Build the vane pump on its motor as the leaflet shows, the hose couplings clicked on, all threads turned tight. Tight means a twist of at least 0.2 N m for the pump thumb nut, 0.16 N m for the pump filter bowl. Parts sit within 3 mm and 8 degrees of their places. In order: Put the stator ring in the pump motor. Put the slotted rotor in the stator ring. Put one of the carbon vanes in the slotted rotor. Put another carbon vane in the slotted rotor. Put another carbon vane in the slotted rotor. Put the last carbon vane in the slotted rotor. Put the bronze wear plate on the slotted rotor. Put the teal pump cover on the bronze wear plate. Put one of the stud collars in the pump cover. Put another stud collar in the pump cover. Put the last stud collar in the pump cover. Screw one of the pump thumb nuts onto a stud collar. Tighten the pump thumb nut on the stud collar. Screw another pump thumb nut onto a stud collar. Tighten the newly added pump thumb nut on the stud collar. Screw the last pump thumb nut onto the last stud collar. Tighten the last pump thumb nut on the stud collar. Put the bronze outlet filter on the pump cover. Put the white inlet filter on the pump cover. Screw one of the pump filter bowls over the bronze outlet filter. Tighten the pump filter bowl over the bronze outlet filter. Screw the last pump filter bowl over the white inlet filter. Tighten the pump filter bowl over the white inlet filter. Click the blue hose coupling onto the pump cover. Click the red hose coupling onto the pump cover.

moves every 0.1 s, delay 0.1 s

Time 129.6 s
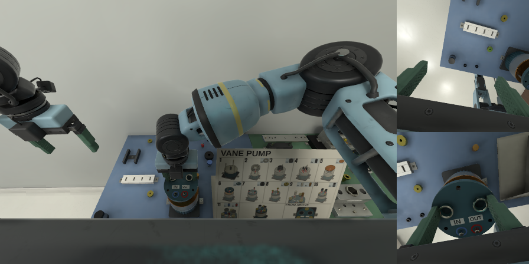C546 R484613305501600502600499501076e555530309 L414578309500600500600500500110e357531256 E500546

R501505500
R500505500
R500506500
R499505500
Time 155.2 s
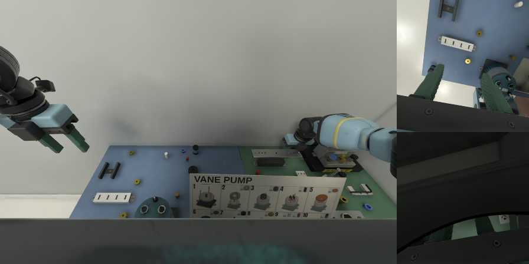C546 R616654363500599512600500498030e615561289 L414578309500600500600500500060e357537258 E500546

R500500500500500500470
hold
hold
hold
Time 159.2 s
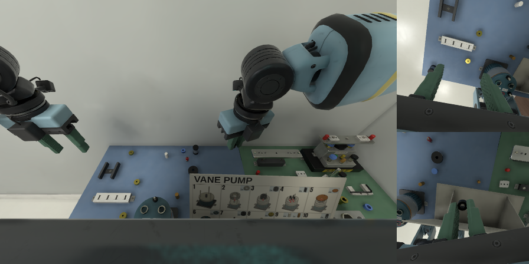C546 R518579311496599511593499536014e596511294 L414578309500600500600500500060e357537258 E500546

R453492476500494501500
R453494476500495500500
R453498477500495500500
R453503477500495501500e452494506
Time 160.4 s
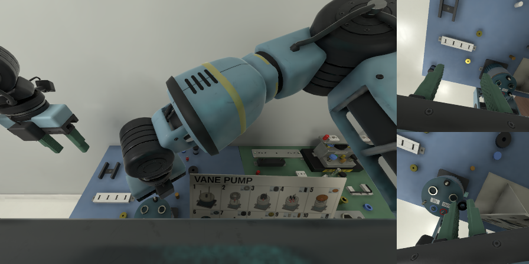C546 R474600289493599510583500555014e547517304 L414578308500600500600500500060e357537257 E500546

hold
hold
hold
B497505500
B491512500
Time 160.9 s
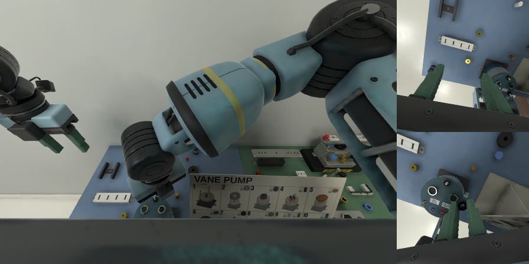C546 R474600289493599510583500555014e546517304 L414578308500600500600500500060e356537257 E500546

R498500499 B485520499
B481526499
B478529499
B478530499
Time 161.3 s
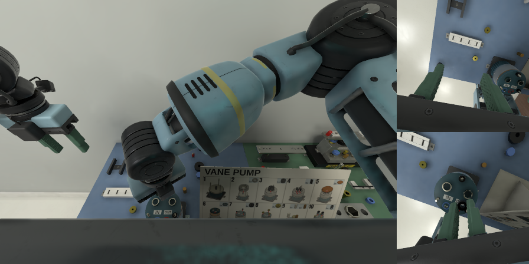C546 R474600289493599510583500555014e549517306 L414578308500600500600500500060e359537259 E500546

B480527499
B484522500
B489515500
B495507500
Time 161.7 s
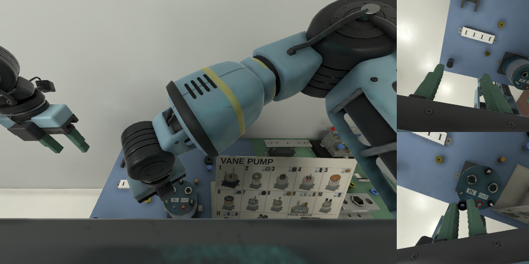C546 R475600289494599510584500555014e548517305 L414578309500600500600500500060e358537258 E500546

hold
hold
hold
hold
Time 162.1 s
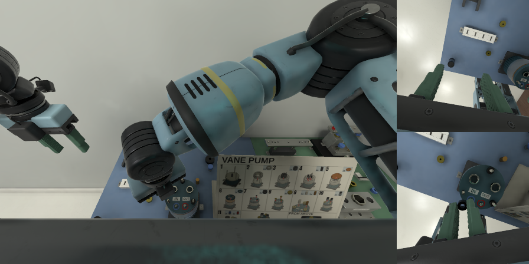C546 R474600289493599510584500555014e547517304 L414578308500600500600500500060e356537257 E500546

R499500499
hold
hold
R500514500
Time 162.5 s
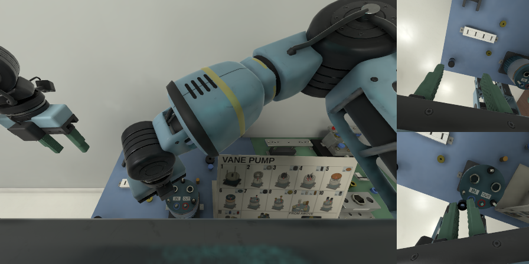C546 R475600289493599510583500555014e547517304 L414578308500600500600500500060e357537257 E500546

R499529500
R499534500
R500531501
R500519500
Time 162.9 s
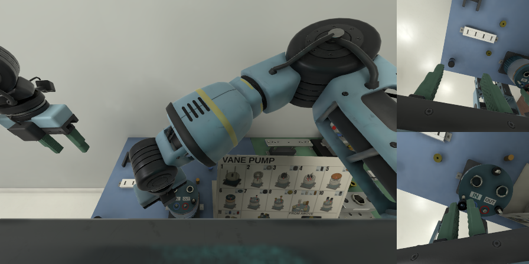C546 R474613289493599510584500555014e544524306 L414578308500600500600500500060e357537257 E500546

hold
R500500500
hold
hold
R500501500
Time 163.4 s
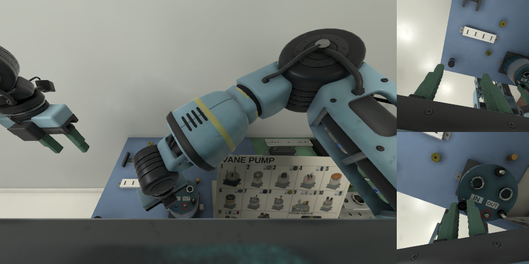C546 R474614289493599510583500555014e543525306 L414578308500600500600500500060e357537257 E500546

R500501500499500499500
R500503500
R500505500
R500506499
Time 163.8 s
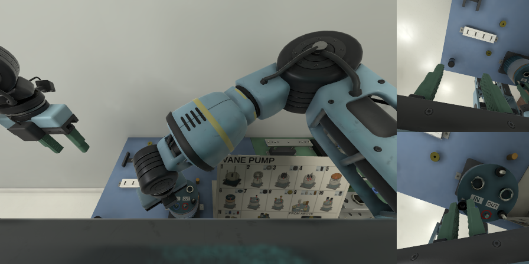C546 R474615289494599509583500555014e543526306 L414578308500600500600500500060e357537258 E500546

R500506499
R500506500e497500499
R500498501e501499500
hold
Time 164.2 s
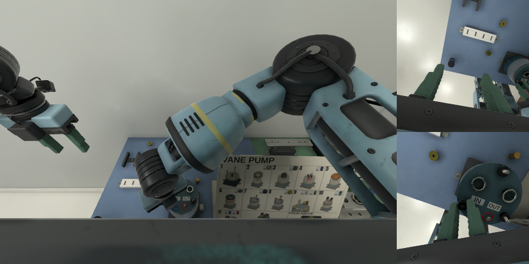C546 R474617289494599509583500555014e543527307 L414578308500600500600500500060e357537258 E500546

hold
hold
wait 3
R500499500
hold
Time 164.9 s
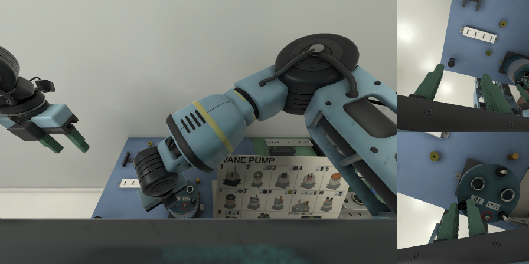C546 R474616289494599509583500555014e543527307 L414578308500600500600500500060e357537257 E500546

hold
R500501499
R500503500
R500506500
R500506500
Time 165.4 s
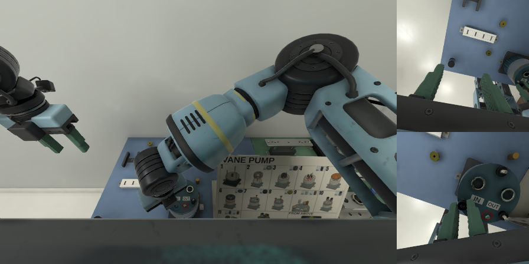C546 R474617289494599509583500555014e543527307 L414578308500600500600500500060e357537258 E500546

R499506500
R499505500
R500505500
R500506500
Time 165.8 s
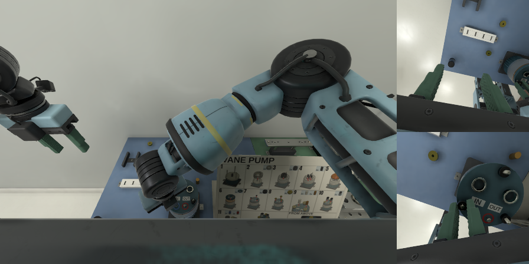C546 R474619289494599509583500555014e542529307 L414578308500600500600500500060e357537258 E500546

R500506500
R500505500
hold
hold
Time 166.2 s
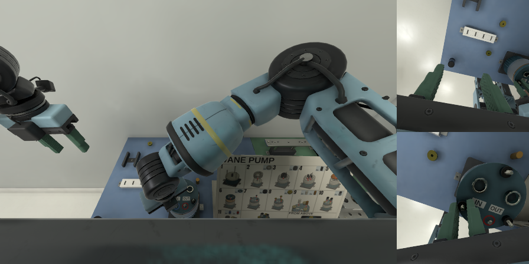C546 R474621289494599509584500555014e542530307 L414578308500600500600500500060e357537258 E500546

R500500500
hold
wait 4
R499500500500500500510
R499500500500500500509
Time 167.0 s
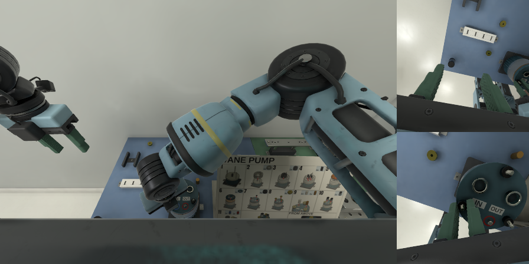C546 R474621289494599509583500555014e542530307 L414578308500600500600500500060e357537258 E500546

hold
hold
R501491501 L505507499500498500480
R502476501500501500500 L514521497500494500500
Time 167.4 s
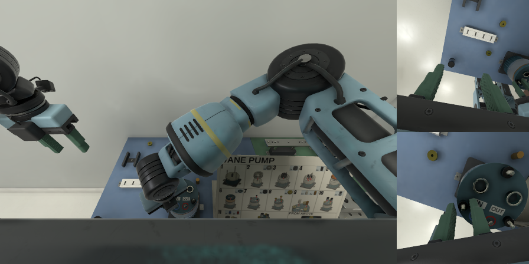C546 R474621289494599509583500555023e542529307 L414578308500600500600500501059e357537258 E500546

R510465502500503500500 L522534496500491500500
R524462504499506499500 L527541495500489500500
R537465507498507499537 L530545495500487500500
R544472508498508499500e548478496 L530546495500487500500
